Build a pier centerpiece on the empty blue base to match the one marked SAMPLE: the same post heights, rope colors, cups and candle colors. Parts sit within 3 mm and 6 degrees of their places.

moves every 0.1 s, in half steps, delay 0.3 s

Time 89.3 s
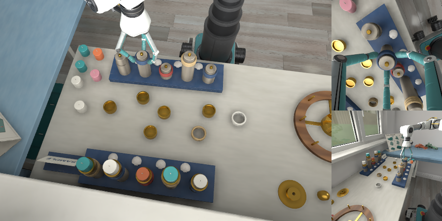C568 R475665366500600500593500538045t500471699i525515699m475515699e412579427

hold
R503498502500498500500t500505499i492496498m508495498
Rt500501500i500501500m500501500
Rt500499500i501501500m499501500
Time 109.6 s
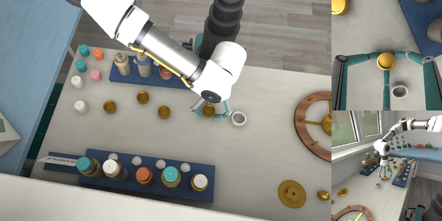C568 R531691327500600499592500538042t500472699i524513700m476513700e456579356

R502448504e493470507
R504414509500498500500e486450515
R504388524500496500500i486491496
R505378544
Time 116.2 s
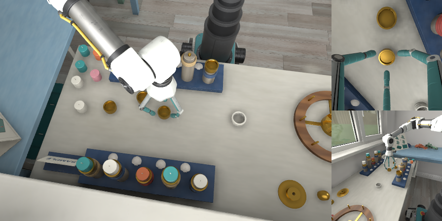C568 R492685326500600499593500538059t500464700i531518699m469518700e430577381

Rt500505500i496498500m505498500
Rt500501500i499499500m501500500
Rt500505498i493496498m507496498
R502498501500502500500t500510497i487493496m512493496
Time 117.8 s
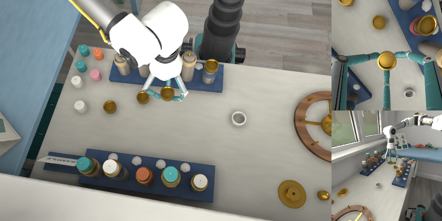C568 R496663333500600500593500538040t500474699i524514699m477513699e428568385

R573440613
R560470595
R544498569
R525518539
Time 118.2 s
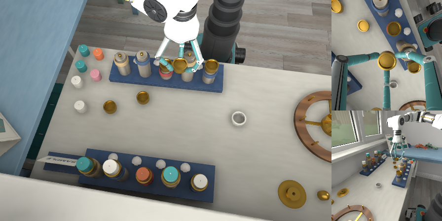C568 R507648349500600500593500538040t500474699i524514699m477513699e428560388

R511522519
R506516509
hold
R503502502
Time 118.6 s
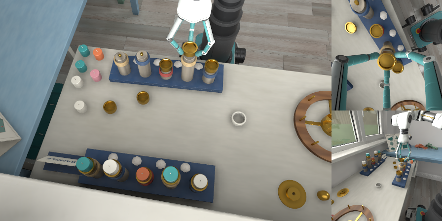C568 R513647360500600500593500538040t500474699i524514699m477513699e431557386

Ri484493496
hold
hold
R503500499
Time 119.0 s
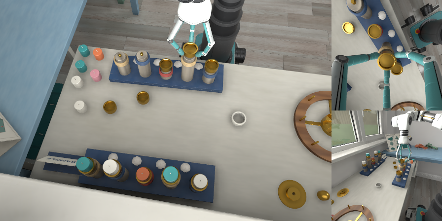C568 R514649361500600500593500538040t500474699i524514699m477513699e431559385

R501502498
R501506498
R501508498
R502508501
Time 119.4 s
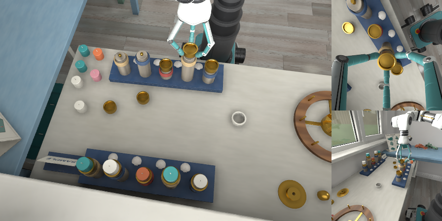C568 R513649361500600501593500538040t500474699i523514699m477513699e431559385

R502508501i486491496m516491495
R503510502
R503510502
R503508502
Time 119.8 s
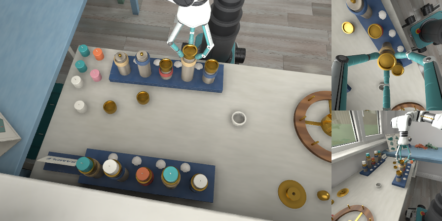C568 R513651360500600501593500538040t500474699i523514699m477513699e431559385

hold
hold
hold
Rt500505499i492496498m508496498
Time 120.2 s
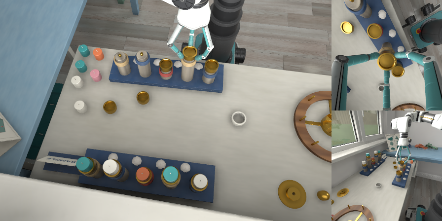C568 R513653360500600501593500538040t500474699i523514699m477513699e431560384

R502500501500498500500t500499500i500500501m500500501
Ri501500500m499500500
R502500501500500500500t500499500i501501500m499501500
R502498501t500498500i502501499m499501499
R502494501t500497500i502501500m498501500
R503482502499502502500t500493500i506503500m494503500
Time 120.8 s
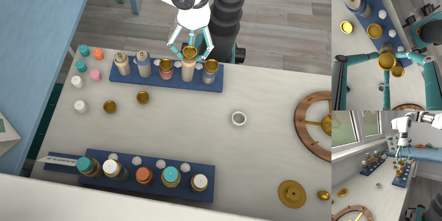C568 R513653360500600501592500539043t500473699i525514699m475514700e431560384

R500468500499504502500t500494500m494503500
R485452493500512500500
R465446485500522500500t500498500e468488553
R430462469500532500500e455502574
R402486456500540500500
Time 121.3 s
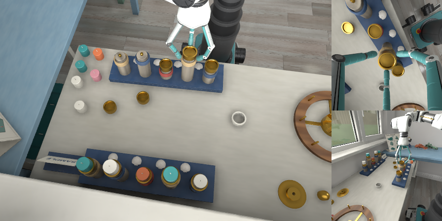C568 R513651360500600500593500537056t500466699i530517699m470517699e431560385

R384516444500544500500
R377540443499546502500
R381562445499548502500
R392580450499548502500
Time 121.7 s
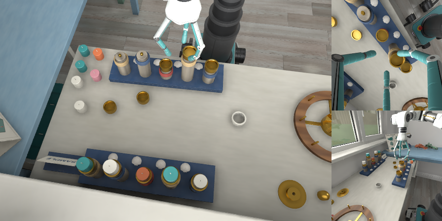C568 R504645356500600500597500523059t500464699i531518699m468518699e425559394

R407600457499548502500e483546527
R426616464499548502500t500500501e491540511
R447628475499546502500
R466630486499544502500
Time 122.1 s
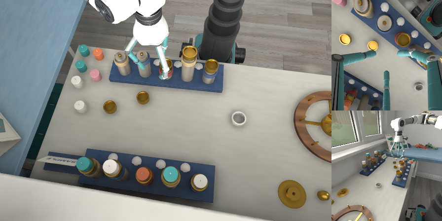C568 R485653346501600501600499497059t500464699i531518699m468518699e419567404

R483608494497534501500
R492576497497522501500
R498540499
R502516501
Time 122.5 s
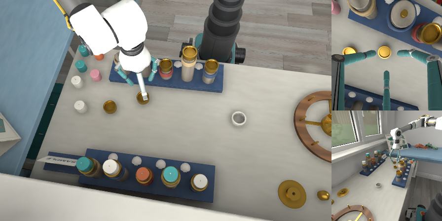C568 R474673341500600501596500471059t500464700i531518699m468518699e418574404

hold
hold
hold
R503516502
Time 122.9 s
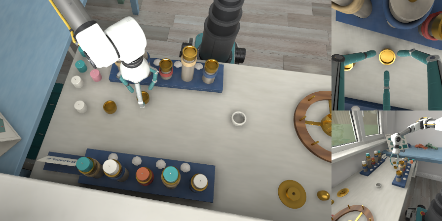C568 R473683341500600500592500462059t500464700i531518699m468518699e418577402

R503534502t500503500i498499501m502499501
R503540502t500505500i496498501m504498501
R503532502t500506500i494497500m506497500
R503518502t500506500i495497500m505497500
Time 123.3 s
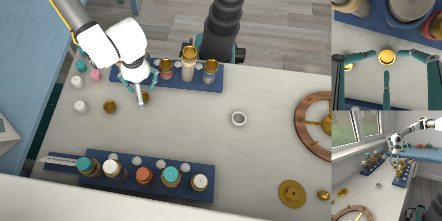C568 R473685341500600500592500462059t500464700i531518699m468518699e418578402

R503508502499498502500t500506500i495497500m505497500
Rt500502500i499499500m502499500
R502498501499500502500t500505498i494496498m507496498
R502496501500502500500t500510497i488493496m513493496
